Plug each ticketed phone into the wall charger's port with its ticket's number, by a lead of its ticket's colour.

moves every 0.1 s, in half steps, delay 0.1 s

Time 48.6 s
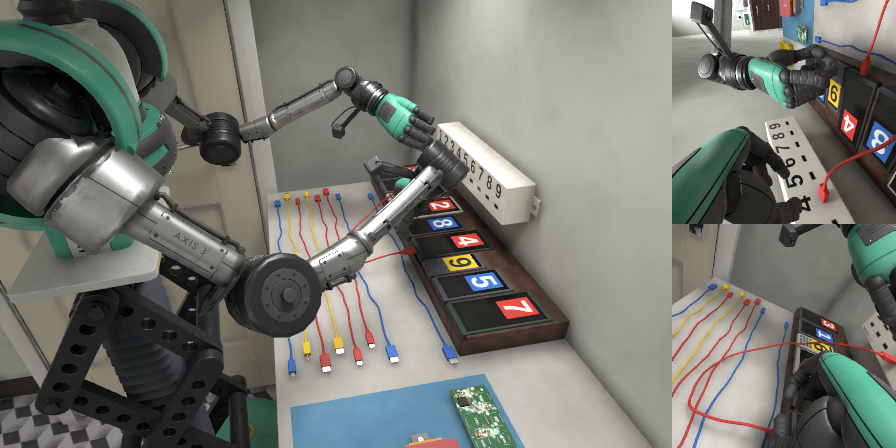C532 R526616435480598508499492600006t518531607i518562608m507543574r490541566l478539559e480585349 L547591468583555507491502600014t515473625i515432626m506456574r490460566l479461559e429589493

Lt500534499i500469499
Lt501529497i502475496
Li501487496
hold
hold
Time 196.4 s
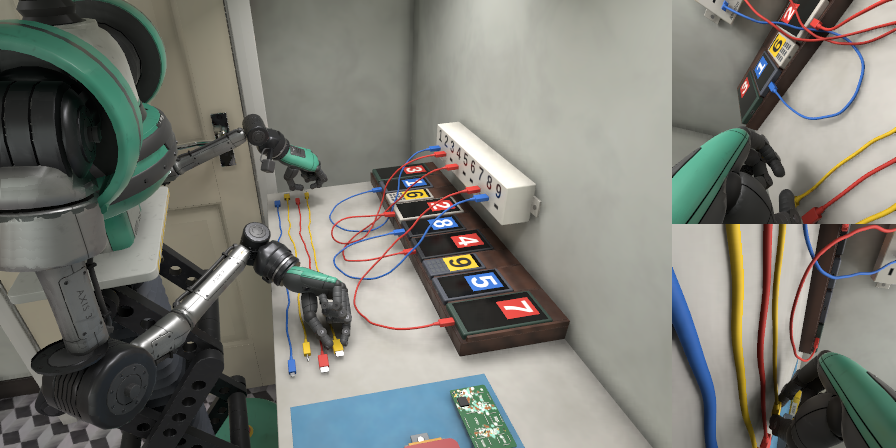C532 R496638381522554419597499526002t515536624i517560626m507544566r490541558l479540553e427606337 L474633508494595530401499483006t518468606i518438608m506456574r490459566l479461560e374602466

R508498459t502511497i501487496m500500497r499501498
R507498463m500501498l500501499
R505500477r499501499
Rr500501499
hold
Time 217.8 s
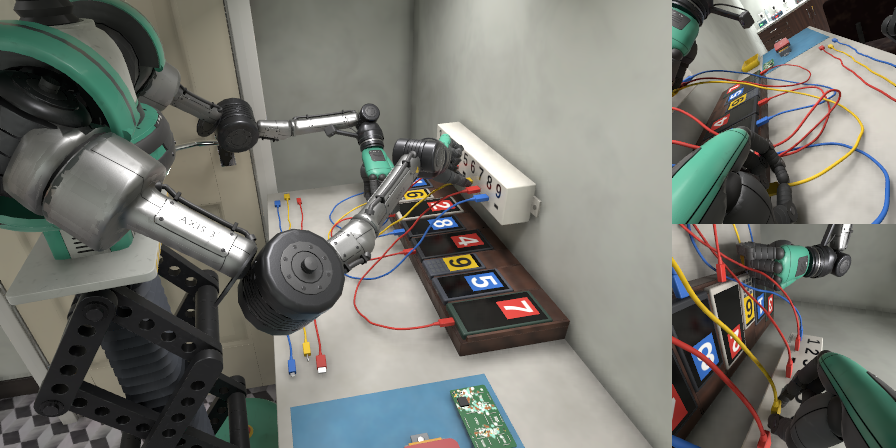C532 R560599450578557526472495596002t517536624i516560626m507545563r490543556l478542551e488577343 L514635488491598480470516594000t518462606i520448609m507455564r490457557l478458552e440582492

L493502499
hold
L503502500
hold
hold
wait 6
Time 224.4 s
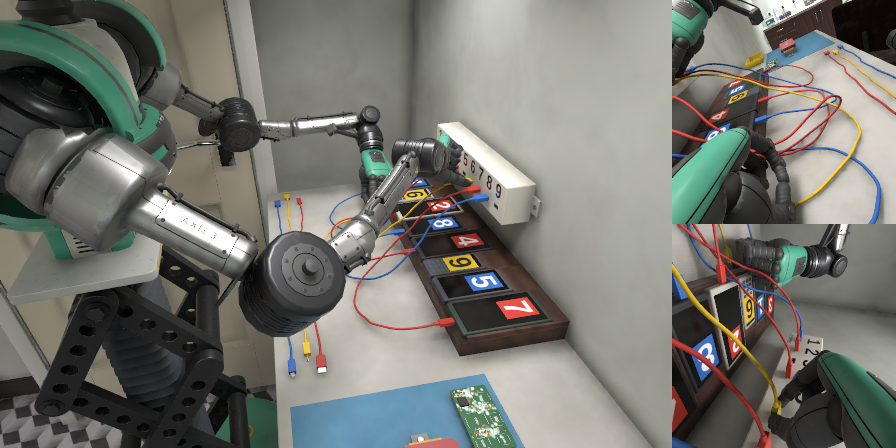C532 R560599450578557526472495596002t516535624i516559626m507545563r490543556l478542551e488577343 L512635488483596477464516592000t517460606i520448607m507456565r490458558l478459552e440581492

Ll501501502
Lm499500501
Rt504533484i507467483 Lt501498500
Rt501517494i503483494 Lt502493497i501506497m500500501
Rt500499500i501500500 Lt502488493i501510493m500500499r500500499l500500499
Ri500501500 Lt501494496i500506496m500500497r500499497l500500498
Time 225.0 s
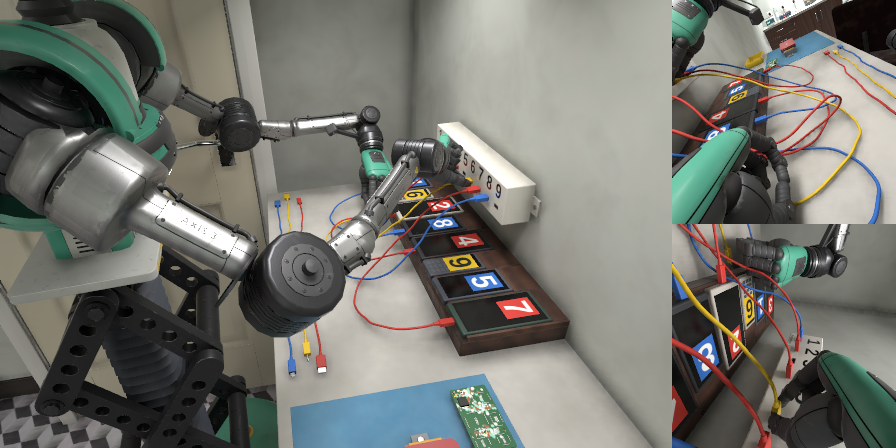C532 R560599450578557526472495596003t516535624i516560626m507545563r490543556l478542551e487577343 L512635488483596477464516592000t517459605i522449607m506456568r490458560l479460555e440581492

Rt500499500i500501500 Lt500499499i498501499
Rt500499500i499501500 Lt501500500i499500500m500499498l500499498
Rt500497500i499503500 Lm500500501r500500501l500499500
Rt499495500i499505499m500500503r500500503l500500502 Lm500500502r500501502l500500501
Rt499494500i500503499m500498507r500498506l501498505 Ll501501502
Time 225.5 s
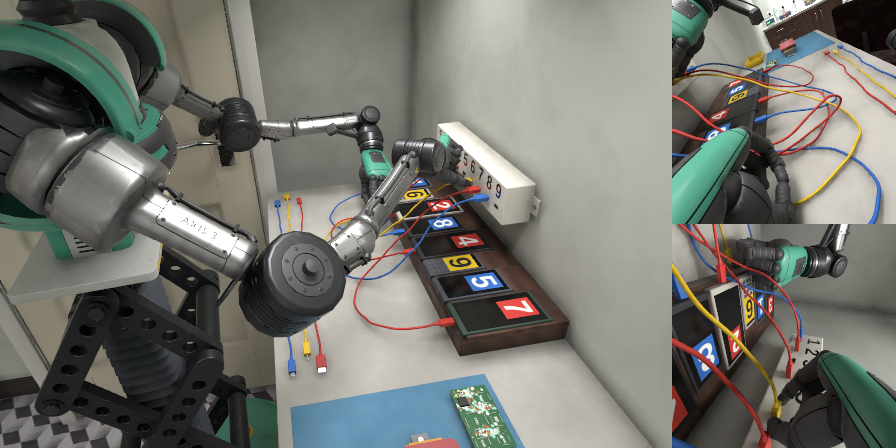C532 R560599450578557526472495596008t516532624i515564626m507545563r490543556l478542551e488577343 L513635488483596477464516592000t517460606i520448607m506456565r490458558l478459552e440581492

Rm500497506r500499504l500498503 Lm500500502
Rt499495500m499499506r500498505l501498505 Lr500500501
Ri500499500m499501504r500499504l500499504 Ll500500501
Rt500496501r500498503
R497492497t500496501m500500502r500500502l500500502
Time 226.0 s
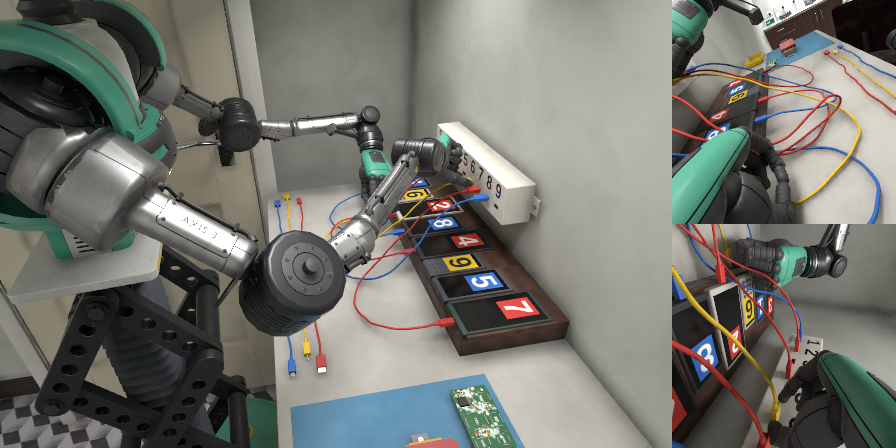C532 R560599450578557526472495596011t514529623i515566625m506544572r490541564l478539558e488577343 L512635489483596477464516592000t517460606i520448607m506456568r490458560l479460554e440581492

R491480498m500500502r500500502 Lt500498499i500501499
R477466495501500501500t501497501
R462456494t501501500m500500501
R454456493t501503500 Li500502500
R457464493t500503500
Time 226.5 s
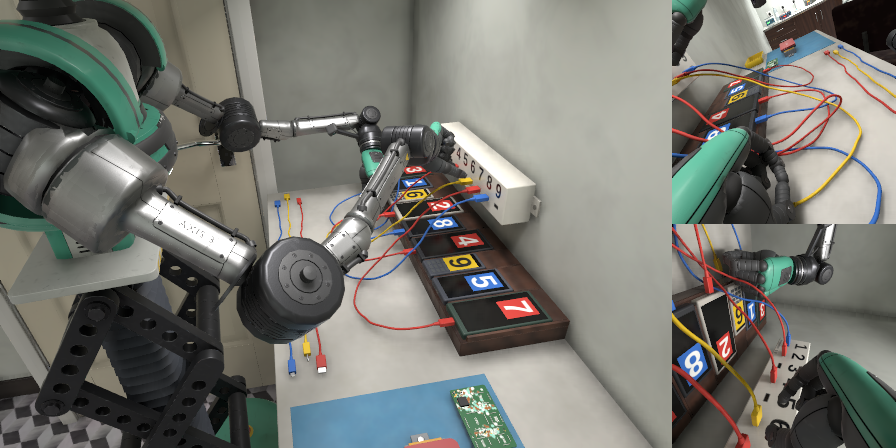C532 R554592449578557526472494596014t515526625i515565625m506544574r490540566l478539559e487577340 L513635488483596477464516592000t517459605i520448607m506456568r490458560l478460555e441581492

R470478494
hold
hold
R496500499 L500500500501500499500
R470498497500498500500 L501496501505500491500t501500500i500499500m500500501r500500501
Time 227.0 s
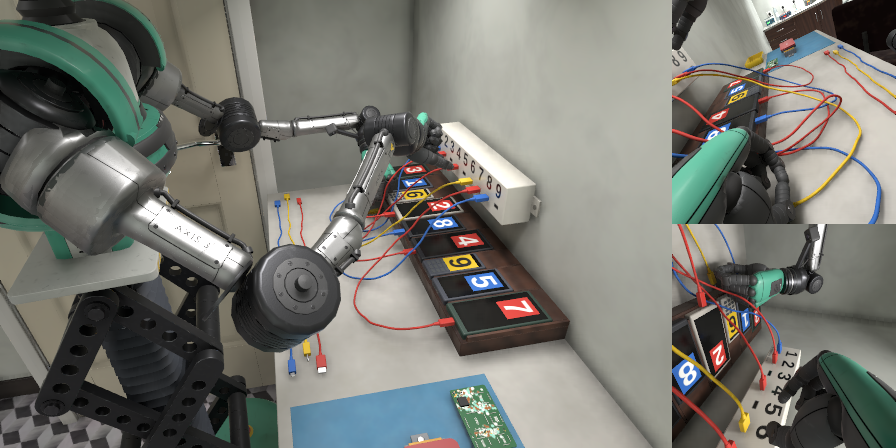C532 R549588448578557526472494596012t515528625i515565625m506544574r490540566l478539559e486578338 L513635488483596477464516592000t516459605i520448608m506456568r490458560l478460555e440581492

R444498492501494501500 L503494503511500485500t501506500i500493500m500501504r500501503l501500502
R422506490503482503500 L504492504516502477500t501512502i499486501m500500505r500501505l501501504
R413516494503472503500 L504492504520502472500t500513501i498487500m500500505l500501504
R422524499503466503500 L503490506521502471500t500508501i498492500l500501502
R435528503504462504500 L505492507521502471500r500500501l500500501
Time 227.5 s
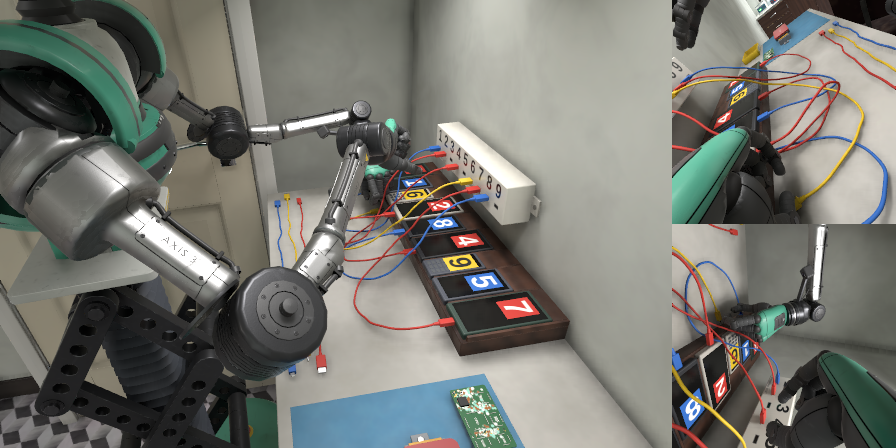C532 R531590447572557538458492590011t515528625i515565625m506544574r490540566l478539559e483579330 L514634490501600490468509594011t517471607i518435608m506456573r490459565l479461559e433586493

R448530503504460504500 L505492507521502471500
R455532505504462504500 L506494505520502472500
R458530504504462504500 L504494504516502477500i500501500
R458530504504462504500 L503496506512500481500t500499500
R466524504504468504500 L500496503507500490500
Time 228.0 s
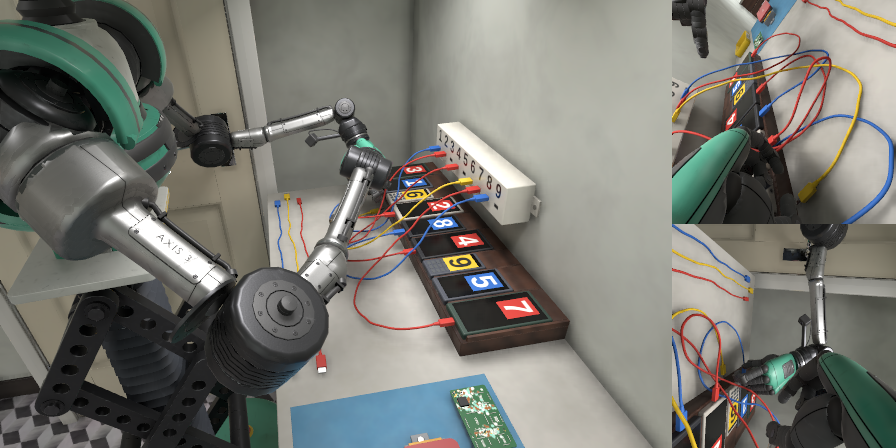C532 R517598449553557563430488570011t515528625i515565625m506544574r490540566l478539559e484575324 L517632492525597507471500596013t517473607i518434608m506456574r490459566l479461559e422591495

R472518504504476504500 L500498500
R485510502503486503500
L501500499500500500500
hold
hold
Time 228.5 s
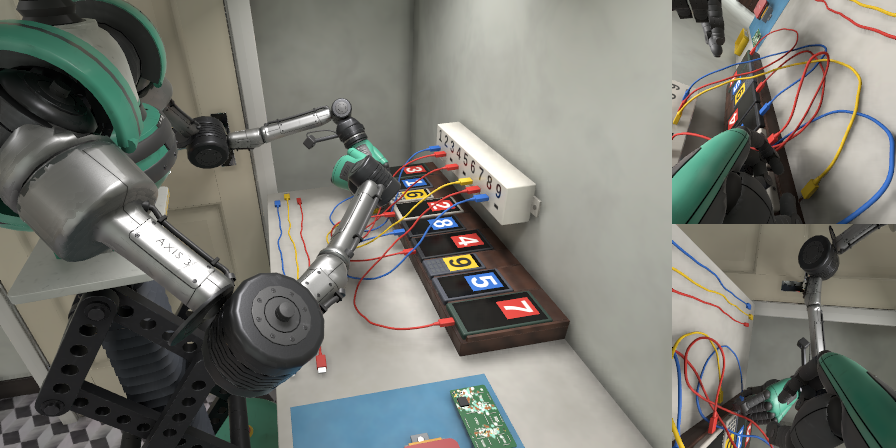C532 R512601450542557571421484559011t515528625i515565625m506544574r490540566l478539559e482578325 L517632493528596509471499596012t517472607i518434608m506456574r490459566l479461559e420592495

hold
hold
L497500500
L497498500
L497498500
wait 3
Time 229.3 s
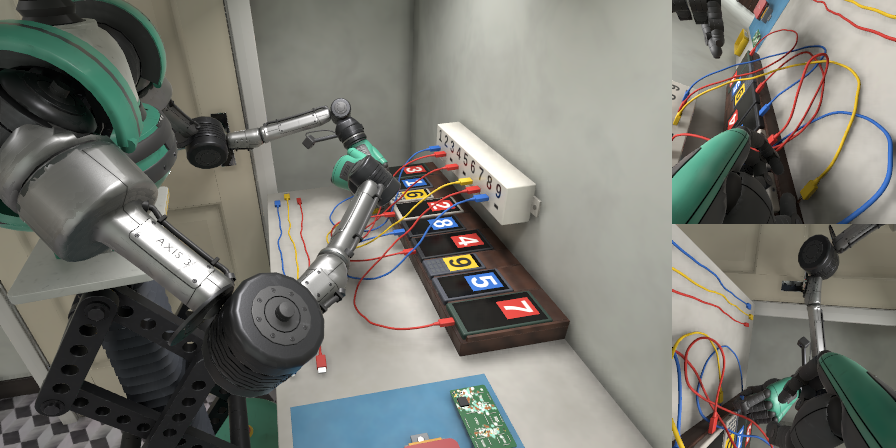C532 R512601450542557571421485559011t515528625i515565625m506544574r490540566l478539559e482578325 L517632492528596509471499596012t517472607i518434608m506456574r490459566l479461559e419592495

L501508501503496494500
L501518501505490488500
L501528501506486484500
L503532503505486483500
L503532503505488486500
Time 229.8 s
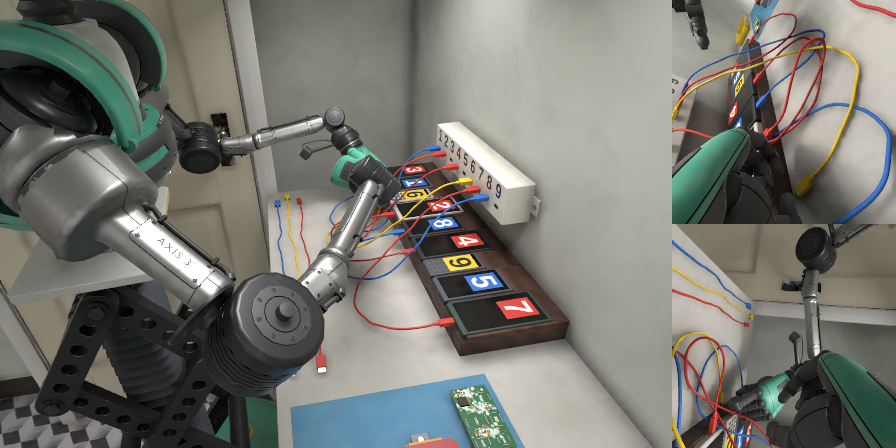C532 R512601450542557571421485559011t515528625i515565625m506544574r490540566l478539559e482578325 L517636493535593515464499593012t517472607i518434608m506456574r490459566l479461559e415594493

L503530503504492490500
L501526501
L500524500
hold
hold
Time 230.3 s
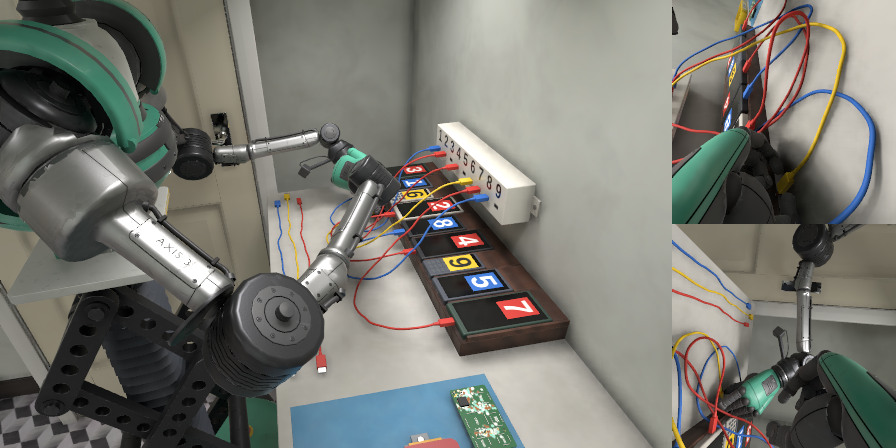C532 R512601450542557571421485559011t515528625i515565625m506544574r490540566l478539559e482578325 L518643494539590518460499591012t517472607i518434608m506456574r490459566l479461559e411597490

L500500500
hold
Lt500498500i500503500
Lt500496499i500505500
hold
Lt500497500i501505500
Lt500498500i501505500
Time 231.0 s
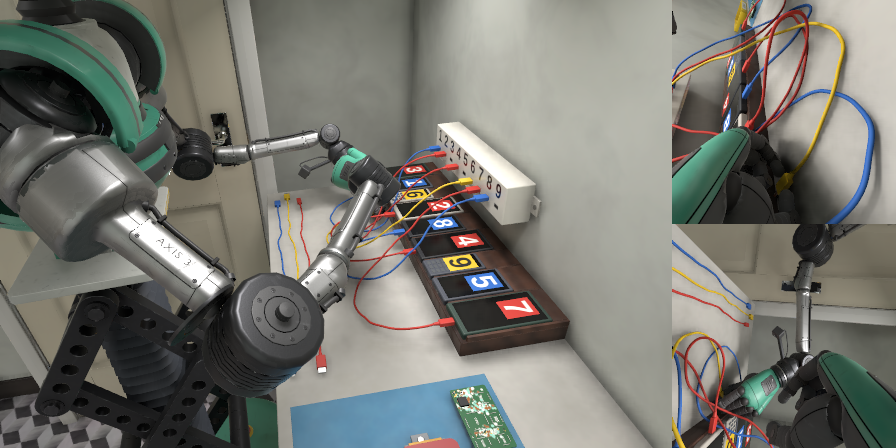C532 R512601450542557571421485559011t515528625i515565625m506544574r490540566l478539559e482578325 L518643494539590518460499591006t517468606i518438608m506456574r490459566l479461559e411597490

Lt500498500i501505500
Lt500498500i500505500
Lt500501499i500501499
Lt500497498i500503498m500500499r500500499l500500499
Lt501494496i501505496m500500497r500500497l501500497
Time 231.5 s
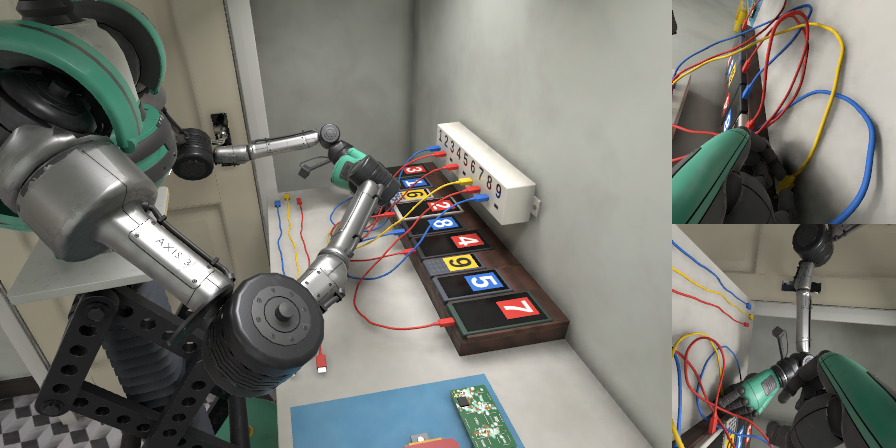C532 R512601450542557571421485559011t515528625i515565625m506544574r490540566l478539559e482578325 L518643494539590518460499591003t517467606i518443608m506456574r490459566l479461559e411597490

Lt501496498i501504498
Lt500499499i500502499m500500497r500500497l501499497
Lm500500497r500500497l501500498
Lm500500497l500500498
Lt500499500m500500497r500500497l500499498
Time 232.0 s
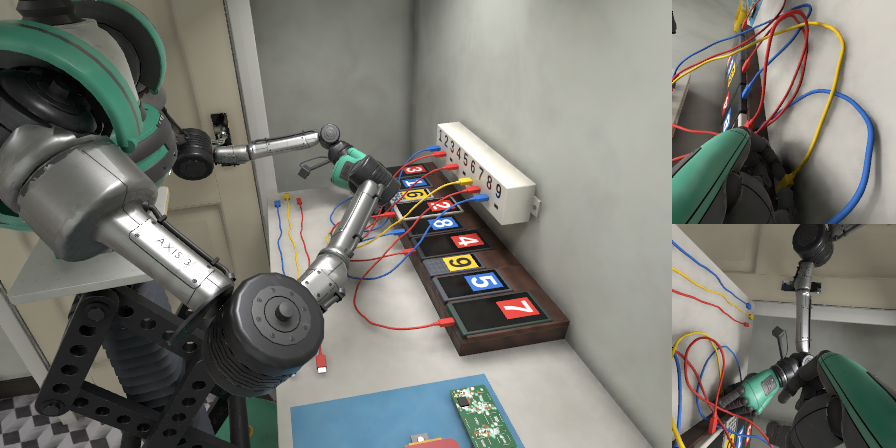C532 R512601450542557571421485559011t515528625i515565625m506544574r490540566l478539559e482578325 L518643494539590518460499591002t518466605i518443607m506456569r490459561l479461555e411597490

L499500499
L489498498t500498500i501504499m500500497r500499498l500499499
L477498495
L469498496
L467498494
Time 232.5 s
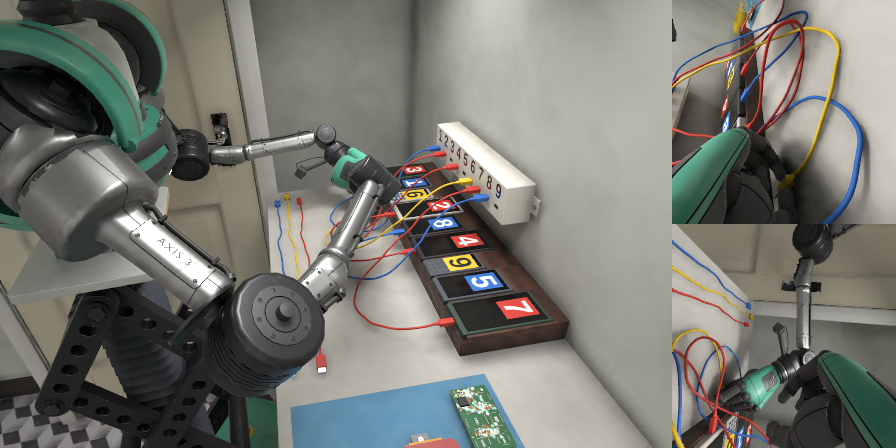C532 R512602450542557571421484559011t515528625i515565625m506544574r490540566l478539559e482578325 L515643493539590518460499591002t518466606i519443608m506456565r490459558l479459553e409597490

L467500494
L470500494
L481500496
Lt500496498i500504498r499499500
L500500500
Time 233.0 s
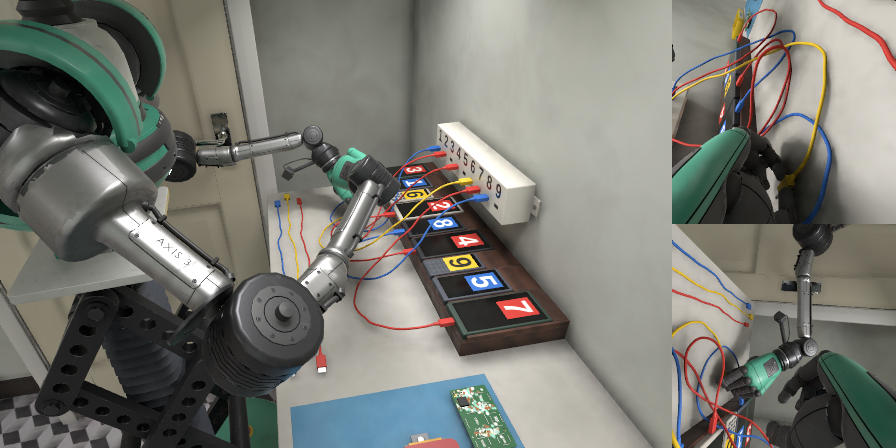C532 R512601450542557571421485559011t515528625i515565625m506544574r490540566l478539559e482578325 L508643492540590519460499591002t518466606i519443608m506456565r490459558l479459553e401598490

hold
hold
Lt500498499i500502499m500500502r500500501l500500501
Lt500502500i500497500m500500504r500500502l500500503
Lt500504501i499493500m500500504r501503504l500501503
Lt500504501m500502505r500502504
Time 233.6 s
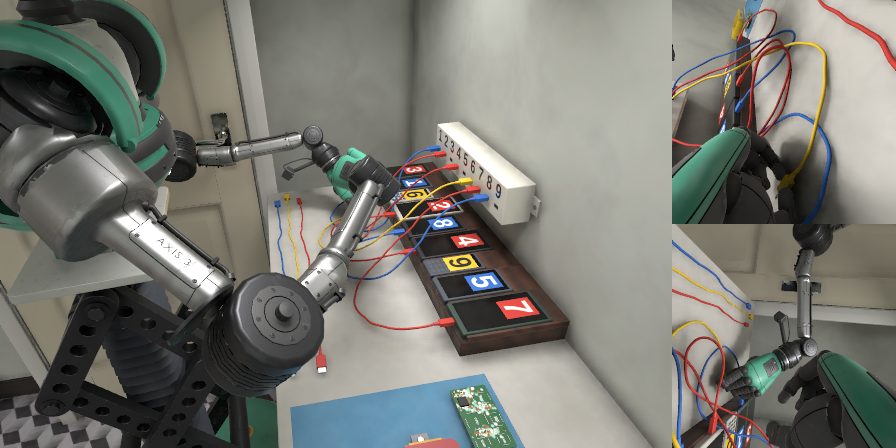C532 R512601450542557571421485559011t515528625i515565625m506544574r490540566l478539559e482578325 L508643492539590518460499591003t518467606i518441608m506456568r490458560l478460555e401598491

Lt500503500m500502504r500502504l500500502
Lm500500505r500500502
Lr500500502l501500502
Lm500499501
Lt500499500m500499501r500499501
